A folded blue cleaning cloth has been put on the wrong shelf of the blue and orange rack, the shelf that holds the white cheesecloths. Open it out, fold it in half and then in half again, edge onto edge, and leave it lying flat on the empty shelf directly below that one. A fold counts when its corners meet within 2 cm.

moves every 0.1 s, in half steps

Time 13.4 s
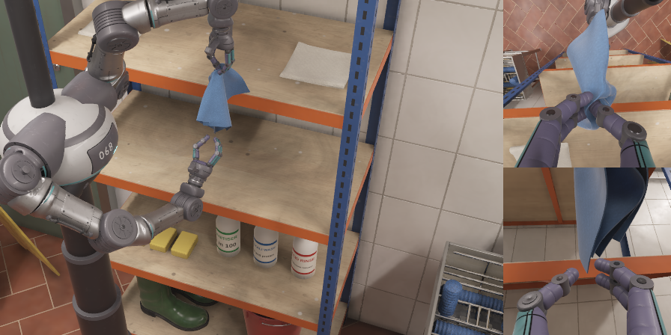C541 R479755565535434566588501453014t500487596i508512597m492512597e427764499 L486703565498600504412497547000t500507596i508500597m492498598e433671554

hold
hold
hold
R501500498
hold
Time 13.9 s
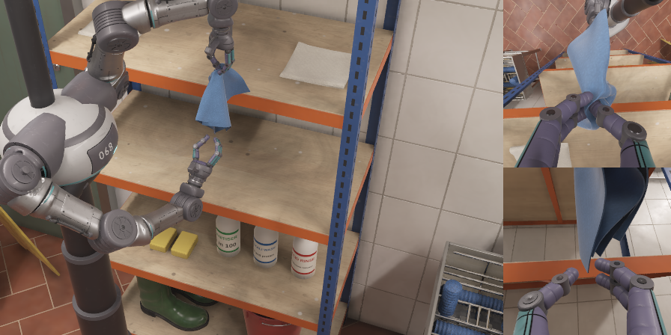C541 R479755565536434566588501453014t500487596i508512597m492512597e427764499 L486703565498600504412497547000t500507596i508500597m492498598e433671554

hold
hold
hold
R500500500501500498500
hold
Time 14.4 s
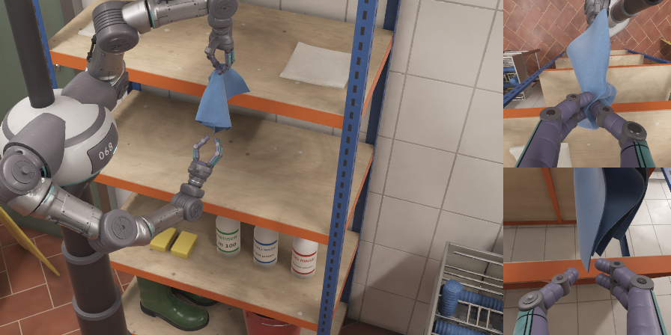C541 R479755565535434566588500453014t500487596i508512597m492512597e427764499 L486703564498600504412497547000t500507596i508500597m492498598e433671554

hold
hold
hold
R499498502
R502492507
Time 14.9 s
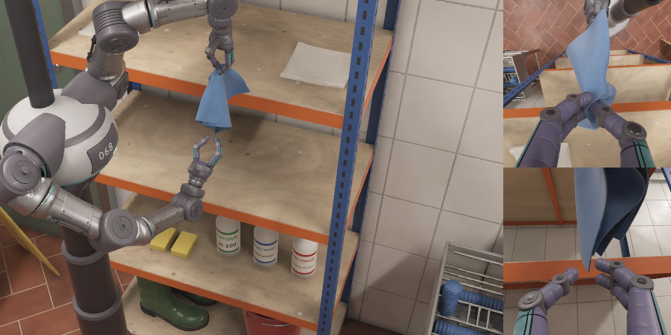C541 R479755565535434566588500453014t500487596i508512597m492512597e427764499 L486703564498600504412497547000t500507596i508500597m492498598e433671554

R506484513
R507482517
R508484515
R505488510
hold
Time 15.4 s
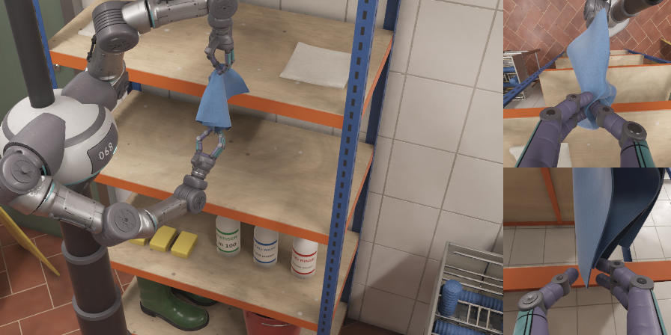C541 R480751569535434566588500453014t500487596i508512597m492512597e428762502 L486703565498600504412497547000t500507596i508500597m492498598e433671554

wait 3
Rt500502500i500499500m500499500
Rt500505500i500495500m500495500
Rt500505500
Rt500505500i500495500m500495500
Rt500505500i500495500m500495500
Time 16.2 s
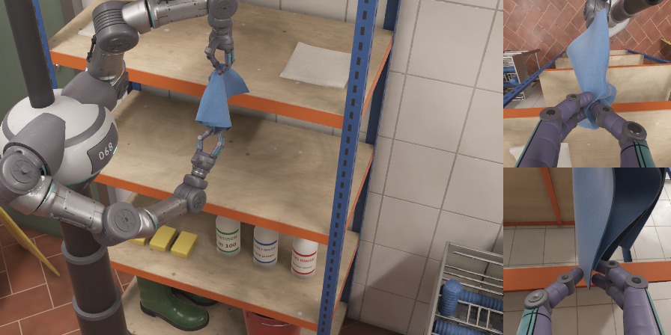C541 R481751569535434566588500453005t500492596i508508597m492508597e428762502 L486703564498600504412497547000t500507596i508500597m492498598e433671554

Rt500505500i500495500m500495500
Rt500505500i500495500m500495500
Rt500505500i500495500m500495500
Rt500506500i500494500m500494500
Rt500507499i500493499m500493499
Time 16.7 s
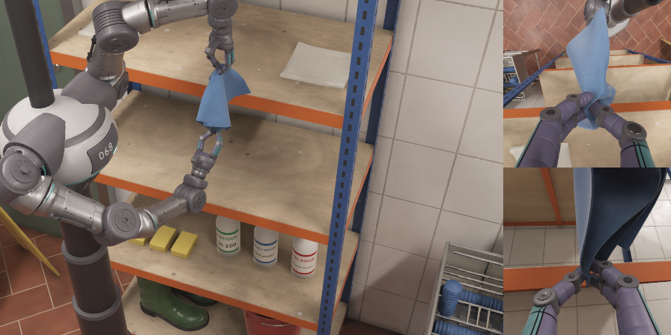C541 R481751569535434566588500453000t500495598i508504598m492504598e428762502 L486703564498600504412497547000t500507596i508500597m492498598e433671554

Rt500509496i500492497m500492497
Rt500515492i500487494m500487494
Rt500519488i500484491m500484491
Rm500485492
hold
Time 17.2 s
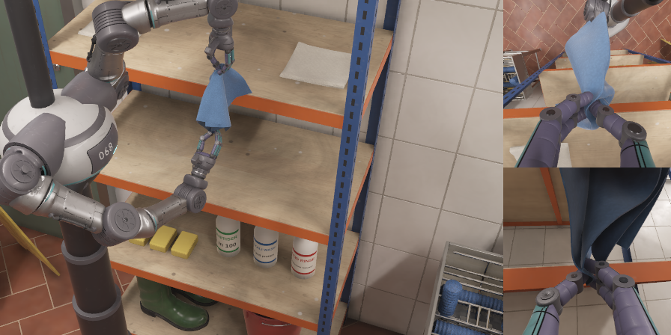C541 R480751569535434566588500453000t500498597i508501598m492502598e428762502 L486703564498600504412497547000t500507596i508500597m492498598e433671554

Rt500517490
hold
hold
hold
hold
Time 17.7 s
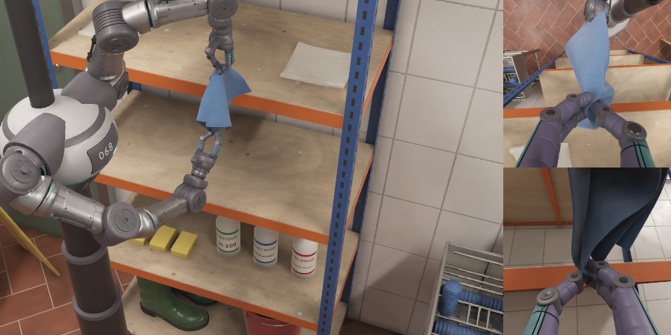C541 R481751569535434566588500453000t500498597i508501598m492502598e428762502 L486703564498600504412497547000t500507596i508500597m492498598e433671554

hold
hold
hold
hold
hold
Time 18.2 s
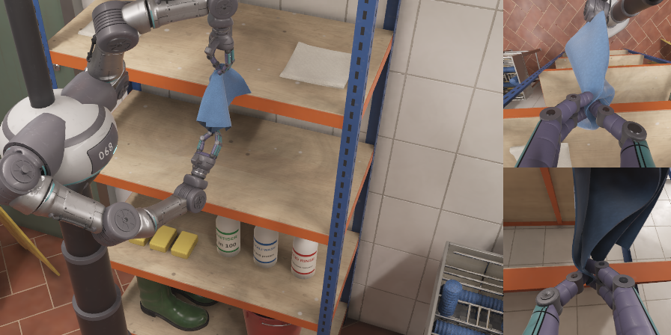C541 R481751569535434566588500453000t500498597i508501598m492502598e428762502 L486703564498600504412497547000t500507596i508500597m492498598e433671554

hold
hold
hold
hold
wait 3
R495488490502484532500 L516510495e513500506
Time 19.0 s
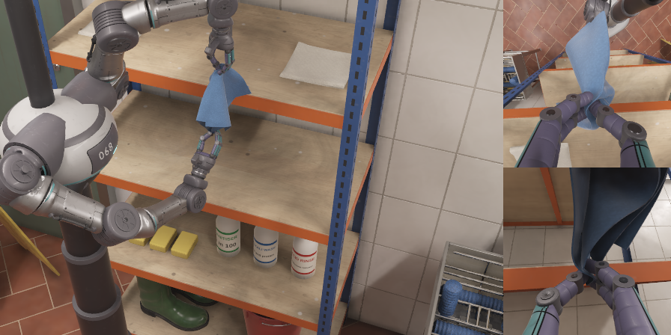C541 R481751569536435567589503454000t500498597i508501598m492502598e428762502 L486703564498600504412497547000t500507596i508500597m492498598e433671554

R487476481505468563500 L533520488e527502513
R483470475507462574500 L540524481e532504517
R485470476509462576500 L540524481e535506516
R484466478509466576500 L541526484e535508516
R483464480509472576500 L539526483499500497500e535512514
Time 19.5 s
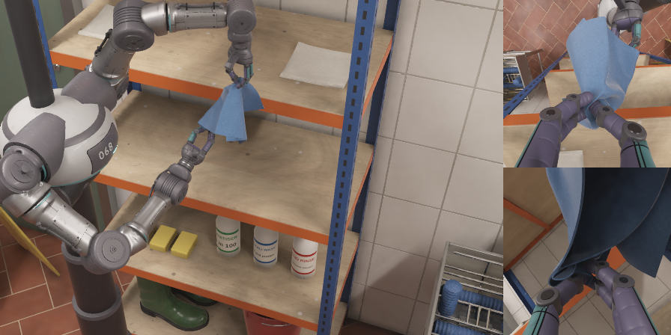C541 R477743562550460577574565485000t500498597i508502598m492501598e425764484 L497710560498600504412497547000t500507596i508500597m492498598e441672558

R481462481511480571500e434564533 L538526481497500495500
R482462477510488566500e428564573 L534526480496500492500
R488464471508494572500e450536576 L534526480494500492500
R492462468510494579500e493504546 L538530479494500494500
R494460467513498584500e530482512 L537532476494500494500
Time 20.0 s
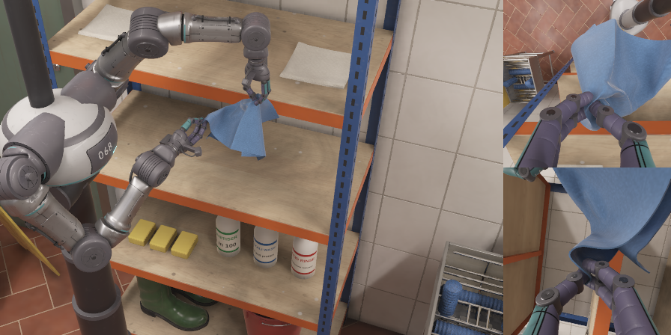C541 R473733555559490580517599500000t500498597i508501598m492500597e413775497 L507718554504600499412504547000t500507596i508500597m492498598e449677558

R496456467515506583500e553466492 L529530476494500492500
R495452469518514581500e566450484 L516526478494500492500
R497450472519518582500e573436477 L504524482494500492500
R499450472519522582500e574420474 L501522484494500492500
R501450471520524580500e569406468 L501522484494500492500e493494502
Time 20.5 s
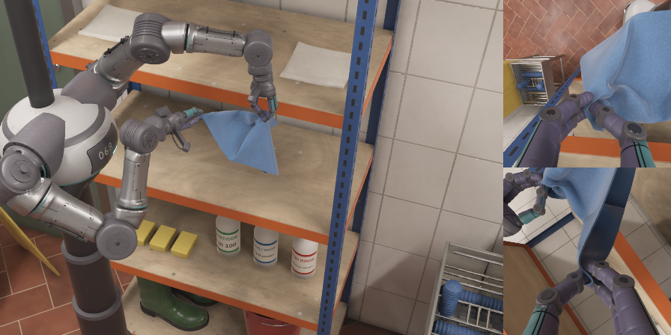C541 R473720547565525572447582519000t500498597i508501598m492500597e431760492 L511725549512599494413513547000t500507596i508500597m492498598e450679556

R504452470521528578500e558400464 L499522485494500494500e493490508
R504456468522536575500e544400462 L492520485494500494500e490490505
R504460468521542570500e531400462 L488518486494500492500e485488501
R506462468522546568500e521400463 L485516487494500492500e484488503
R509462467520548568500e509398465 L485516489494500492500e484488503
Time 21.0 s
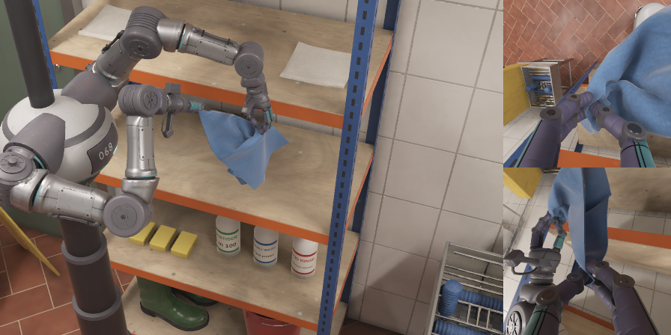C541 R475710538561556556422528557000t500498597i508501598m492500597e441733482 L508730545518598488414522546000t500507596i508500597m492498598e447676557

R511464466520550568500e500400468 L485516489494500492500e485488506
R507472473517540552500e494426475 L489512490496500494500
R502486488509520524500e494464485
R501496498e497490495
Re500500500
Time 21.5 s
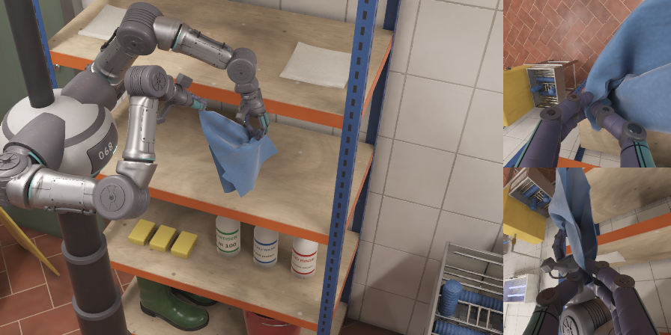C541 R476705533555568549433500575000t500498597i508502598m492499597e441717477 L507733543522597486414526545000t500507596i508500597m492498598e445675558

hold
hold
hold
hold
hold
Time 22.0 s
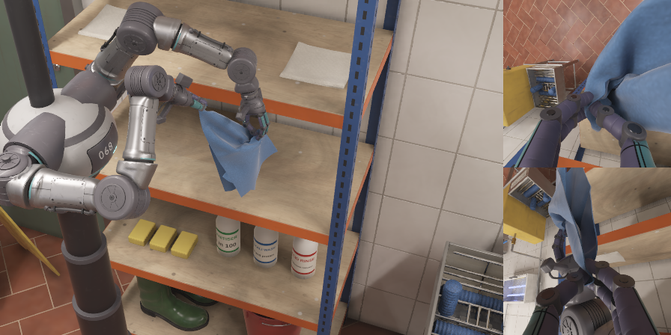C541 R476705533555568549433500574000t500498597i508502598m492499597e441718477 L507733543521597486414526545000t500507596i508500597m492498598e445674558

hold
hold
hold
hold
hold
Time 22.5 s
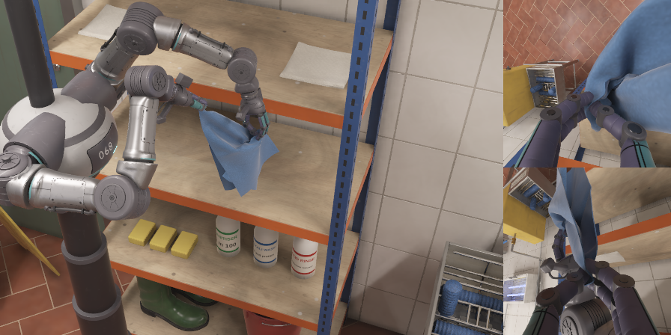C541 R476705533555568549433500574000t500498597i508502598m492499597e441718477 L507733543521597486414526545000t500507596i508500597m492498598e445674558

hold
hold
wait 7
Lt500487493i500508495m500510494
Lt500496497i500498498m500500497
Lt500507499i500487500m500489499
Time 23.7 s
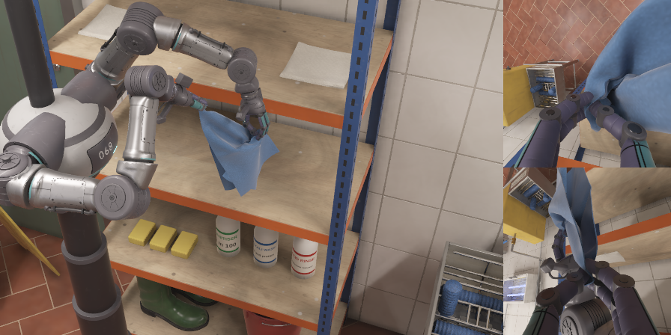C541 R476705533555568549433500574000t500498597i508502598m492499597e441718477 L507733543521597486414526545000t500506596i508499597m492497597e445674558

Lt500511500i500484500m500486499
Lt500512500i500485500m500486500
Lt500507500i500491500m500492500
Lt500503500i500497500
hold
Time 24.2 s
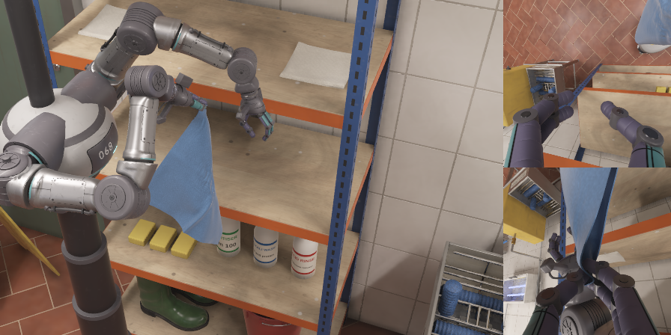C541 R476705533555568549433500574000t500498597i508502598m492499597e441718477 L507733543521597486414526545023t500518595i508483596m492483596e445674558

hold
hold
hold
R511484472501518496500e490482478 L498506499480498508500
R523470442502538494500e478460457 L498510499462494515500
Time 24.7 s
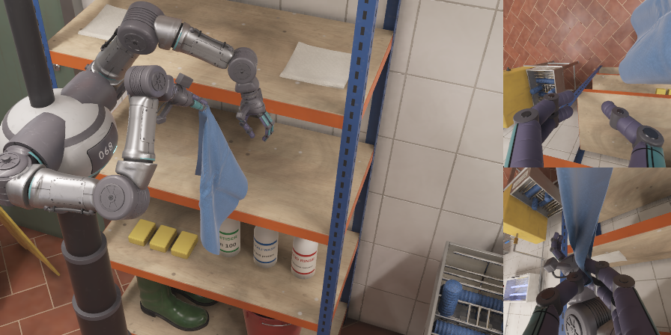C541 R477704531558567546437501578000t500498597i508502598m492499597e440716475 L506733543519596481414526543023t500518596i508483596m492483596e446674560

R529464432502546492500e471450453 L499512502456490519500
R529464432503546490500e469450458 L498512499456492519500
R529464432503544490500e469452467 L496512499454492519500
R527466435501544490500e473460479 L495514496453490521500
R526468441501540492500e482472490 L490514491453490521500
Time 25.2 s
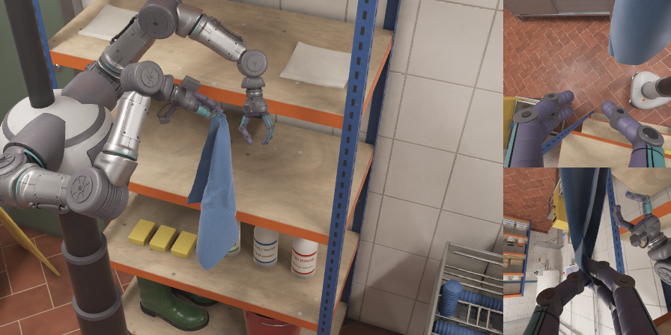C541 R485695512577561519474503597000t500498597i508502598m492499597e432704466 L506736542506582443406524525023t500518596i508484596m492483596e455676577

R524472447502536492500 L485514487451492520500
R523474449502532492500 L482516486451492520500
R522474451500532494500 L480518483451490522500
R522474451500532494500 L480518483451490522500
R522474452502532492500 L480516483451492520500
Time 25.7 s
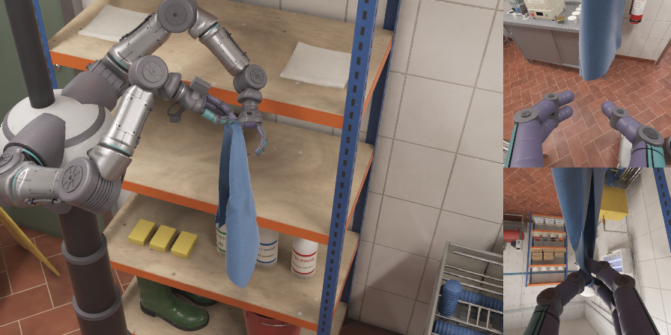C541 R492687498583556494506502600000t500499597i508502598m492499597e430699466 L501740537499549413401512508023t500518596i508484596m492483596e462685594

R522474451502534492500 L478516482451492520500
R519476454502532494500 L480514483454490519500e524558537
R511484472501520496500 L489510490471494512500
R503494490 L495504496490498505500
hold
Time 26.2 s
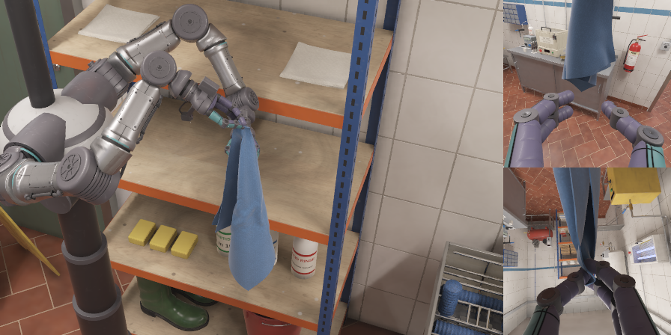C541 R496683488582552477527500596000t500499597i508502598m492499597e430695468 L498743534500519402400500500023t500518596i508484596m492483596e467696602

hold
L500498500
hold
hold
hold
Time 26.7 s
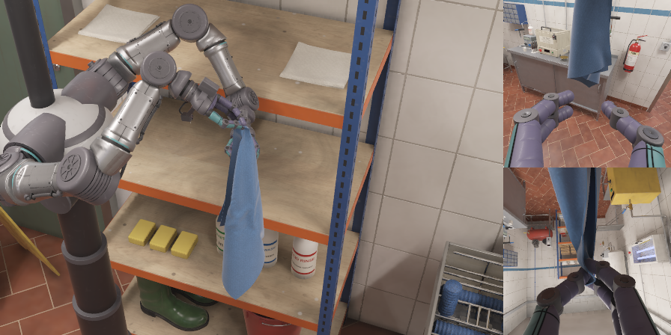C541 R496683488582552477527500596000t500499597i508502598m492499597e430696468 L498743534500520402400500500023t500518596i508484596m492483596e467696602

hold
hold
hold
hold
hold
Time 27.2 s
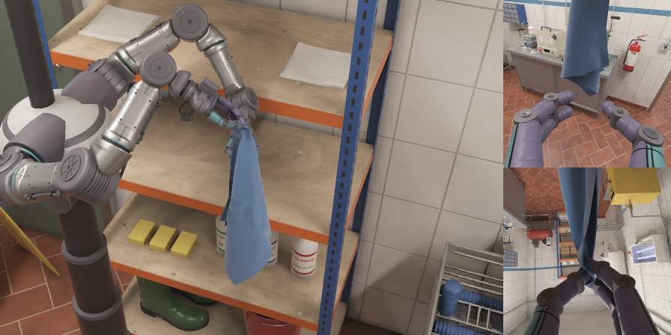C541 R496683488582552477527500596000t500499597i508502598m492499597e430696468 L498743534500520402400500500023t500518596i508484596m492483596e467696602

hold
hold
hold
hold
hold
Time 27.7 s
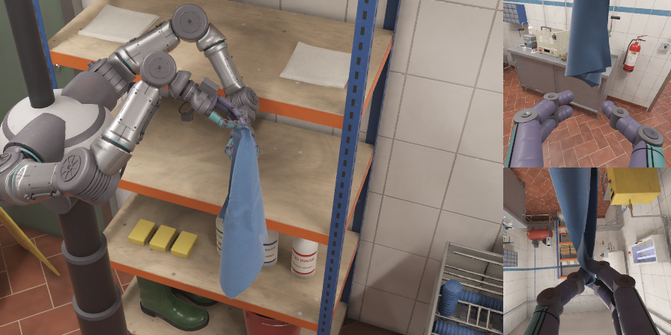C541 R496683488582552477527500596000t500499597i508502598m492499597e430696468 L498743534500520402400500500023t500518596i508484596m492483596e467696602

hold
hold
hold
hold
hold
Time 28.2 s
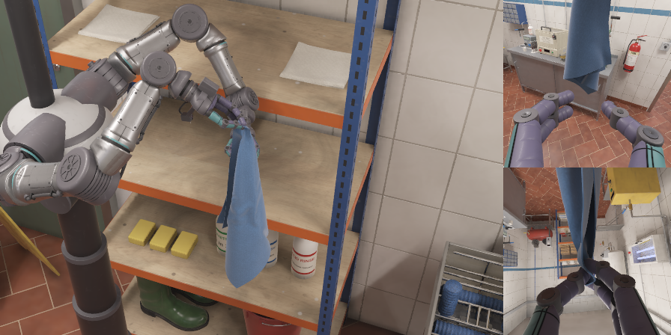C541 R496683488582552477527500596000t500499597i508502598m492499597e430696468 L498743534500520402400500500023t500518596i508484596m492483596e467696602

hold
hold
hold
hold
hold
